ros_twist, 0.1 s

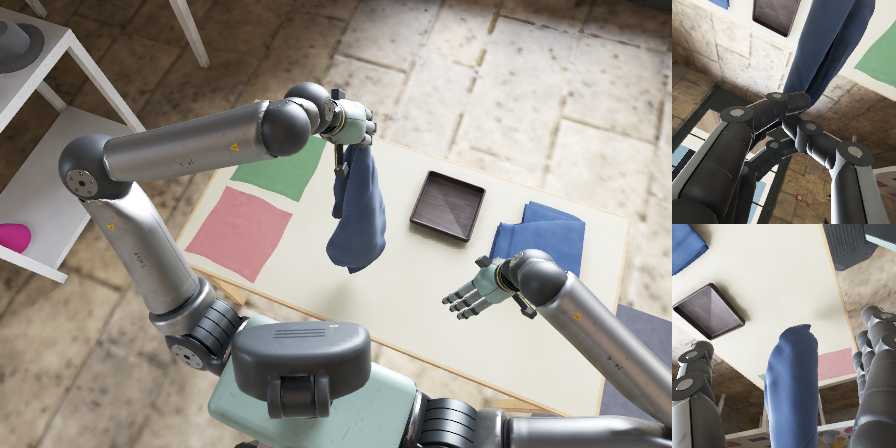R 401 -229 467, 8 19 -98, -92 39 0, 126, tips 0 -75 145, 23 74 147, 0 74 147, -23 74 147. L 535 105 705, 50 -18 -85, -20 93 -32, 0, tips 0 8 142, 23 12 141, 0 -7 149, -23 12 141. Base. Camera 67 -65 1443, 34 17 -93, 38 -92 -3

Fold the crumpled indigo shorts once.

right_twist: {linear: {x: 0.021, y: 0.022, z: -0.008}, angular: {x: 0.16, y: -0.06, z: -0.01}}
right_gripper: {position: 0.126}
right_thumb: {thumb_x: 0.000, thumb_y: 0.000, thumb_z: 0.000}
right_index: {index_x: 0.000, index_y: 0.000, index_z: 0.000}
right_middle: {middle_x: 0.000, middle_y: 0.000, middle_z: 0.000}
right_ring: {ring_x: 0.000, ring_y: 0.000, ring_z: 0.000}
left_twist: {linear: {x: 0.005, y: 0.003, z: 0.002}, angular: {x: 0.33, y: -0.12, z: -0.55}}
left_gripper: {position: 0.000}
left_thumb: {thumb_x: 0.000, thumb_y: 0.000, thumb_z: 0.000}
left_index: {index_x: 0.000, index_y: 0.000, index_z: 0.000}
left_middle: {middle_x: 0.000, middle_y: 0.000, middle_z: 0.000}
left_ring: {ring_x: 0.000, ring_y: 0.000, ring_z: 0.000}
cmd_vel: {linear: {x: 0.000, y: 0.000}, angular: {z: 0.00}}
